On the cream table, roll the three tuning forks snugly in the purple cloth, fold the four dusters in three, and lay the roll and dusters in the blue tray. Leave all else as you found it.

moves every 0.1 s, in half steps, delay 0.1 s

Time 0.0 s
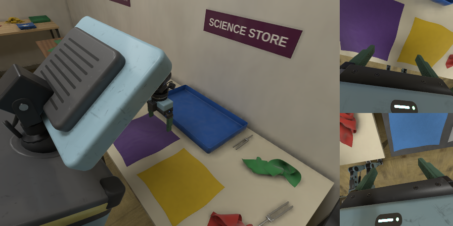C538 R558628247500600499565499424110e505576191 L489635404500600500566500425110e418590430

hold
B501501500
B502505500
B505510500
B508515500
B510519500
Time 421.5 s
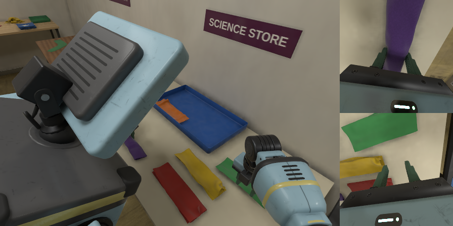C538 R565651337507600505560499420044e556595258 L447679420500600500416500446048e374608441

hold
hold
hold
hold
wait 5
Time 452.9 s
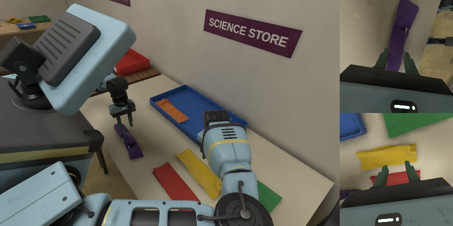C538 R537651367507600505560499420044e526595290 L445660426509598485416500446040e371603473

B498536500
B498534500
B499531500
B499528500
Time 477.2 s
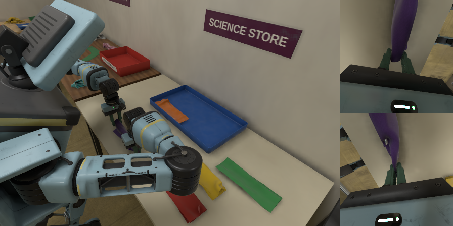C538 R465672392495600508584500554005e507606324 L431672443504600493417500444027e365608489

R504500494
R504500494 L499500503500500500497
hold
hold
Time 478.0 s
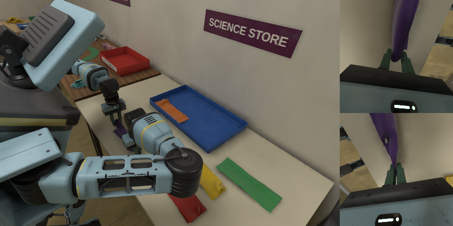C538 R465672392495600508584500554005e507606322 L431672443505600492417500444026e365608489

hold
hold
L497500503
R502498495
R504498494
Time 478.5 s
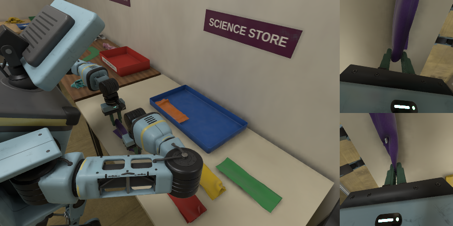C538 R465672391495600508584500554005e507606322 L431672443505600492417500444026e364608489

R506500493
R505500492
R505500490
R507500491
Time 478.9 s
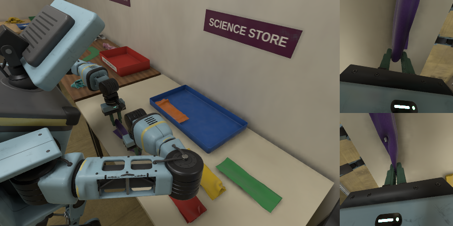C538 R466672391495600508584500554005e507606321 L431672443505600492417500444026e364608489

R507500491 L496500506
R505500492 L496500506501500502497
R505500492
hold
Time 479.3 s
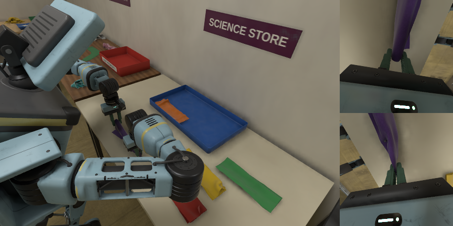C538 R466672390495600508584500554005e508606320 L431672443505600492417500444026e364608489

hold
hold
hold
hold
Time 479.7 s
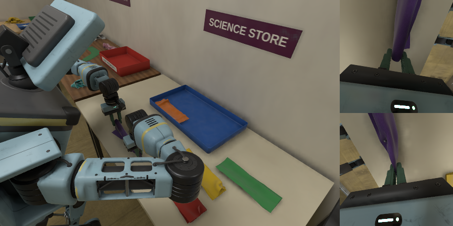C538 R467672390495600508584500554005e508606319 L431672443505600492417500444026e364608489

R505502502497498499500 L498502507
R507504508497496497500e499492515 L500502511503498503500
R509504514497496497500 L502504512
R512506519497496499500 L507506512504498500500
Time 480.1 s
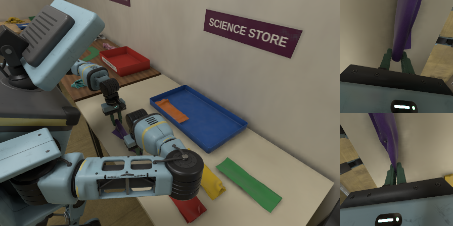C538 R468672392495600507583500556005e507605322 L431672444504600492418499443026e365608489

R514510520497496499500 L509508514503496501500
R518512519499494498500 L512510515503496501500
R520512518 L514512514501496502500
R518514519500496500500 L516516513500496500500
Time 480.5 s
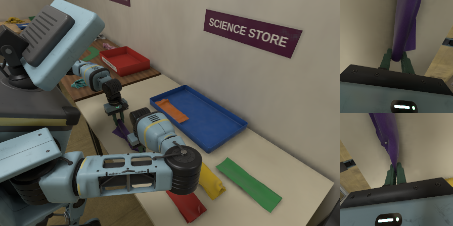C538 R471675396495600506581500559005e507606325 L434675447504600494419500441026e366609489

R515514518 L513516512
R510514515 L510514509
R506514510 L508512505
R504512509 L506510504
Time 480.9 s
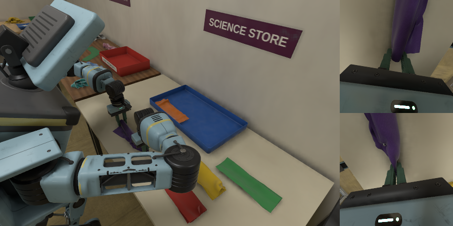C538 R473678399495600506580500560005e507608327 L436678449504600494420500440026e367611488

hold
L500502500500498500500
L500502500
R502500499
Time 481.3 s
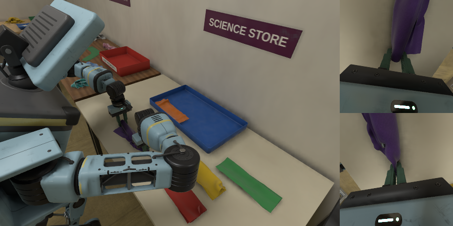C538 R473678400495600506580500560005e506609328 L436678449504600494420500440026e367611488

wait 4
L500500500
hold
hold
hold
R500500500500500500515 L500500500500500500514
hold
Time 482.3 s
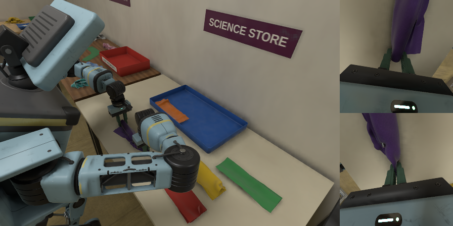C538 R474678400495600506580500560005e507609328 L436678449504600494420500440026e367611488

hold
hold
R500500500500500500520 L500500500500500500515
hold
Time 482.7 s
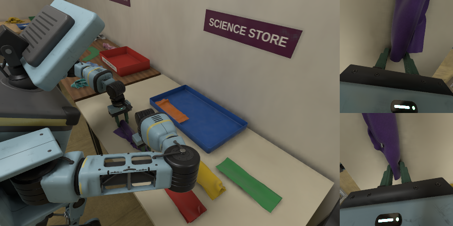C538 R474678400495600506580500560027e507609328 L436678449504600494420500440047e367611488

hold
hold
R500500500500500500510 L500500500500500500507
hold
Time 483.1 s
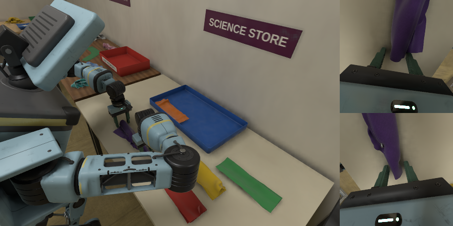C538 R474678400495600506580500560047e507609328 L436678449504600494420500440061e367611488

hold
hold
R500484500 L502486499
R500468500 L502472499
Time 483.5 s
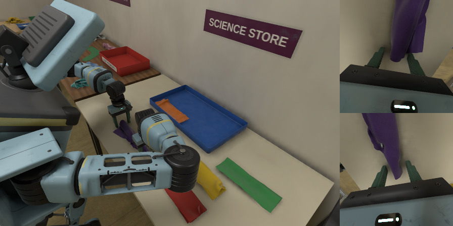C538 R474676400495600506580500560050e507608327 L437676449505600494420500440062e367611488

R498458501 L501462497
R496460501500500500503 L501462497
R497466503 L502468499
R495478504501498497504 L499478498502500499500
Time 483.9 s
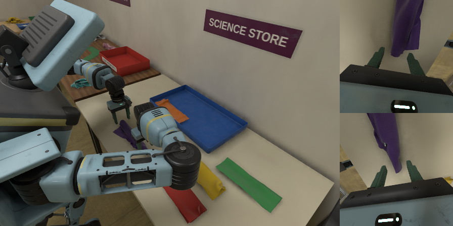C538 R473668400495600506580500560057e507604327 L437669448505600494420500440062e367608489

R490486502506498493500 L494484496502500495500
R485488501512500491504 L493488494500500489500
R483490500517500487500 L490492491501502485500
R479492502521498483505 L488494490502502482500
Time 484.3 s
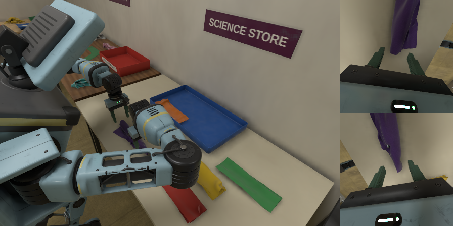C538 R470666400502599514580490560061e507603326 L435667447512599495420506440062e363607490

R479494502523498482500e502496493 L487494488501502480500
R478496500523498482504e499498498 L486494491501502480500
R480496499520498486500 L488496492500500483500
R485498499515498490500 L491498493499500487500
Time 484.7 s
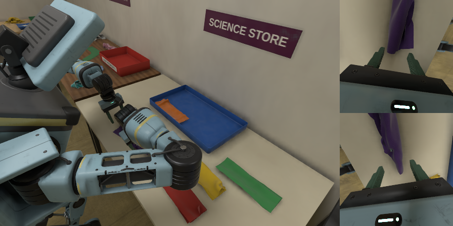C538 R466665401514594530576470558070e507603326 L433665445526597496421518441062e356608491

R494500500509500495500 L496500495500500494500
R498500501 L499500498501500497500
hold
hold
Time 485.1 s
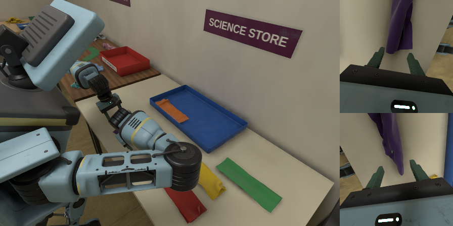C538 R465665401517593534575466556070e507604326 L432665444529596496422521441062e354608492

L495504493499496509497
L491508488499490515500
L490512485501486519497
L488514481502486521500
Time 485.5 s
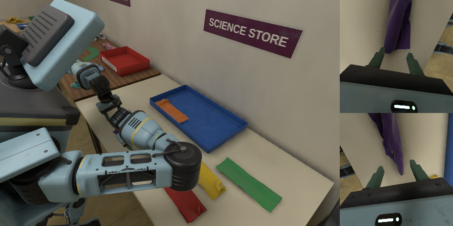C538 R465665401516593534575466556070e507604326 L431667442520598498424514436056e359608491

L491516482502486521497e543496490
L492518484502486521500
L494520490502490516497
L497522493500494511500
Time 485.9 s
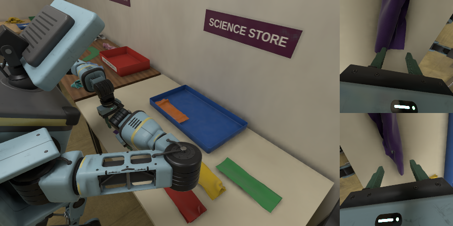C538 R465665401516593534575466556070e507604326 L429671439506600500429504429050e367608488

L498526494499496509497
L501530497499498509500
L501528497500500504497
L501522497501500502500
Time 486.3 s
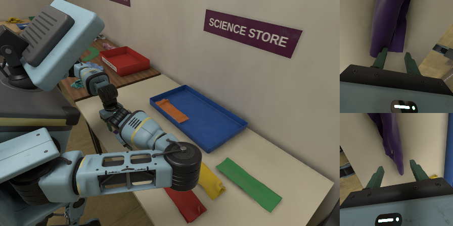C538 R465665401516593534575466556070e507604326 L429677438500600499430500428044e370612487

L499514498501500502497
hold
L501500502500500500497
hold
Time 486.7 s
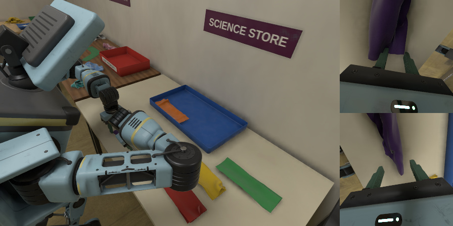C538 R465665401516593534575466556070e507604326 L429678438499600500430499428038e371613487

L500500500500500500497
L500500500
L500500500500500500497
hold
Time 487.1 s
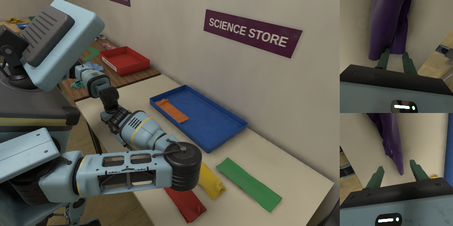C538 R465665401516593534575466556070e507604326 L429678438499600500430499428032e371613487

L500500500500500500497
hold
L500500500500500500494
L500502500
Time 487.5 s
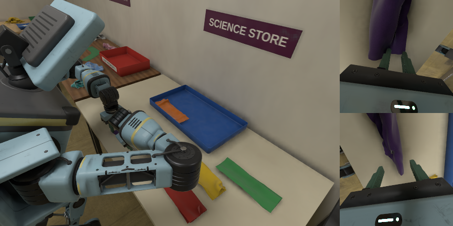C538 R465665401516593534575466556070e507604326 L429678438499600500430499428023e371613487

L500504500
L500506500
L500506500
L500506500
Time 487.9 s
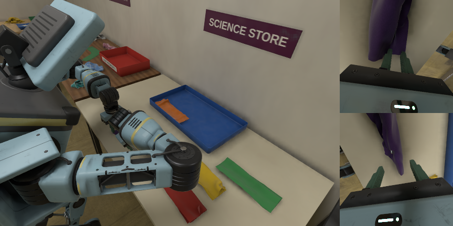C538 R465665401516593534575466556070e507604326 L429679438500600500430500428023e371613487

L500508500
hold
L500506500500500500497
hold
R500500500 L500506500498500501496
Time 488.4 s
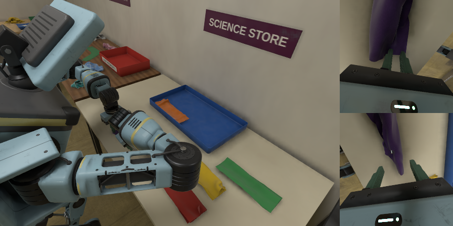C538 R465665401516593534575466556070e507604326 L429679438500600500430501428019e371613487

L501504502
L501506502498500501496
L501506504
L501506502499500503497
